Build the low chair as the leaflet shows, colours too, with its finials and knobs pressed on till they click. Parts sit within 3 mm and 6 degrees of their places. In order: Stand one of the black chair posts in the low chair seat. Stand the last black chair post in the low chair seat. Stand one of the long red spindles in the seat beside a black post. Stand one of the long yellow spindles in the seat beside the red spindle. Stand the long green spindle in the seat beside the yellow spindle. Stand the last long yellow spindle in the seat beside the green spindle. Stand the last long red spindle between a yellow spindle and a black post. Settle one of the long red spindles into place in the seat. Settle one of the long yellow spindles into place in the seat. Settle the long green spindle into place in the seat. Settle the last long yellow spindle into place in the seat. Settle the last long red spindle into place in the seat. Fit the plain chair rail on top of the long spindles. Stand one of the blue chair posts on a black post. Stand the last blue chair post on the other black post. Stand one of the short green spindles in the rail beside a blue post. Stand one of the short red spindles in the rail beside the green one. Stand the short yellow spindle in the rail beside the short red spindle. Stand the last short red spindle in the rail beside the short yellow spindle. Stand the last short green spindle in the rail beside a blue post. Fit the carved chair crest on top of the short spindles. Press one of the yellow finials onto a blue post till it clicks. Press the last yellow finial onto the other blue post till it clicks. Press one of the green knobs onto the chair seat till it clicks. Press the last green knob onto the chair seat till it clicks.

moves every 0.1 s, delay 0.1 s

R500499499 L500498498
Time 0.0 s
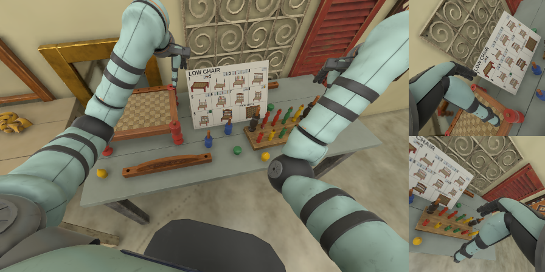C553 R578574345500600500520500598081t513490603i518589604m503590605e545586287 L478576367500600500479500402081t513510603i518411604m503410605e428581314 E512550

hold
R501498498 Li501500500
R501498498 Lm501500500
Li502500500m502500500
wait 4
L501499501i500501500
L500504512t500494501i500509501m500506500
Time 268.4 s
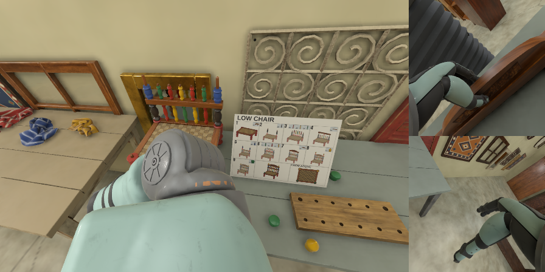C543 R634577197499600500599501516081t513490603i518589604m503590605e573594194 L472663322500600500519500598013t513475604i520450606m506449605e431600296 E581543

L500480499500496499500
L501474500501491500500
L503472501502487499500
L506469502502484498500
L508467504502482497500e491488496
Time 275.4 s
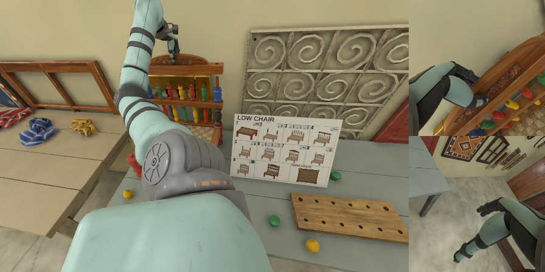C543 R634577197499600500599501516081t513490603i518589604m503590605e573594193 L464558429500600501479501402013t513476605i520450606m505450605e445558349 E581543

L500499499t501481494i498509497m500508496
L499499499501499501500
L499499499502499501500
L499499499502499501500
hold
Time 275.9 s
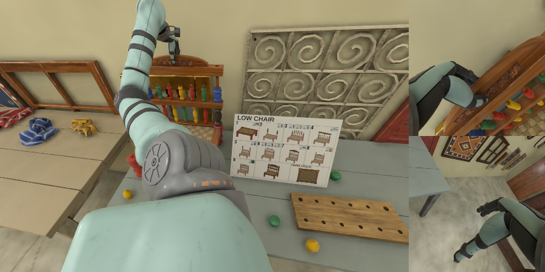C543 R634577197499600500599501516081t513490603i518589604m503590605e573594193 L464560430498600503480503402013t512475605i520450606m505450605e445559348 E581543

hold
hold
L500498497
L500499497
L499500498500501499500
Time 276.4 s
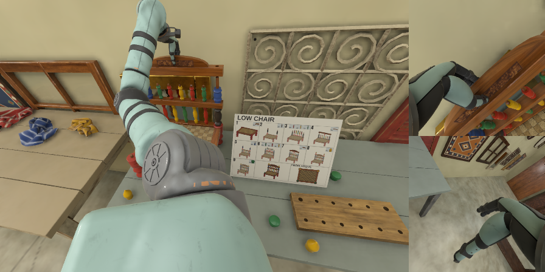C543 R634577197499600500599501516081t513490603i518589604m503590605e573594193 L464560429498600503481503402013t512475605i520450606m505450605e445560348 E581543

L499500498
L499500498500500499500
L499500498
L499500498
L499500498
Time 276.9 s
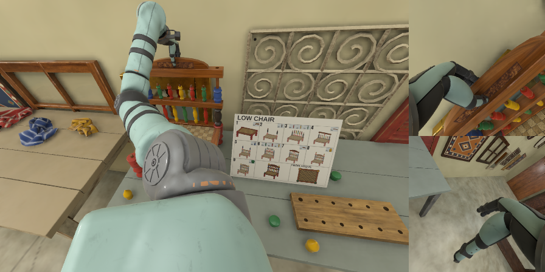C543 R634577197499600500599501516081t513490603i518589604m503590605e573594193 L464562429499600503480503402013t512475605i520450606m505450605e445561348 E581543

L499501497
L499501497
L500499498
hold
L499497498
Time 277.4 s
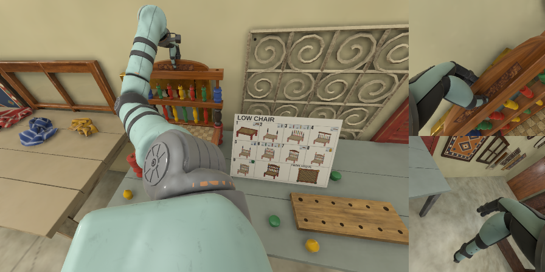C543 R634577197499600500599501516081t513490603i518589604m503590605e573594193 L464564429499600503480503402013t512475605i520450606m505450605e444562347 E581543

hold
hold
hold
L499501499
L499505499
L499507499
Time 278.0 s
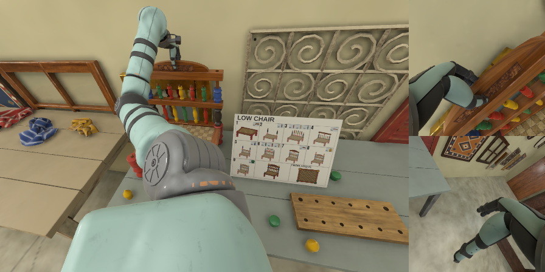C543 R634577197499600500599501516081t513490603i518589604m503590605e573594193 L464566430499600503480503402013t512475605i520450606m505450605e444563347 E581543

L499508499
L499507498
L499506498
L499505498
L499502498
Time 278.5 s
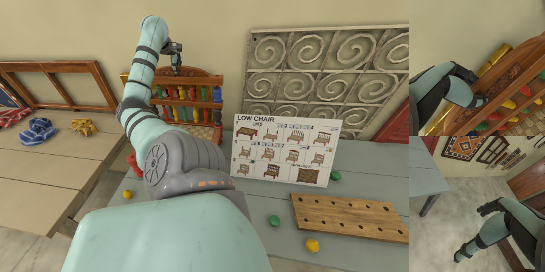C543 R634577197499600500599501516081t513490603i518589604m503590605e573594193 L464571430499600503480503402013t512475605i520450606m505450605e444567346 E581543

L500501498
L500501498
hold
hold
hold
L499499498
